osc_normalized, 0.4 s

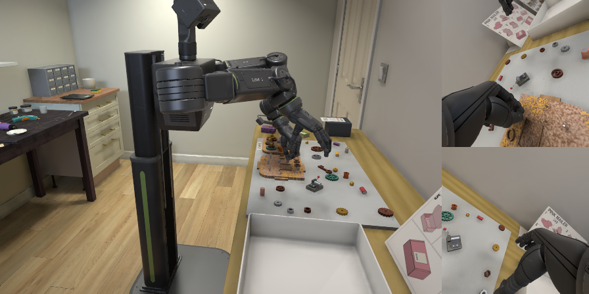R 459 -284 1017, 0 1 -100, 98 -20 0, 81, tips 13 -10 103, 18 89 104, 3 90 105, -11 90 102, -24 88 86. L 429 -48 897, 0 0 -100, -81 58 0, 0, tips 12 -35 104, 20 -42 105, 6 -42 105, -8 -33 52, -18 -33 47. Base. Camera 348 -1101 1314, -15 93 -35, 99 16 0

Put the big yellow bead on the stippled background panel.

[0.000, 0.000, 0.000, 0.000, 0.000, 0.000, -1.00, 0.000, 0.000, 0.000, 0.000, 0.000, 0.000, 0.000, 0.000, 0.000, 0.000, 0.000, 0.000, 0.000, 0.000, 0.000, 0.339, 0.103, -0.009, 0.000, 0.000, 0.000, 0.28, 0.000, 0.107, 0.002, 0.004, -0.109, 0.005, -0.006, -0.109, 0.002, 0.000, -0.006, 0.019, -0.002, 0.006, 0.011, 0.000, 0.000, 0.000]
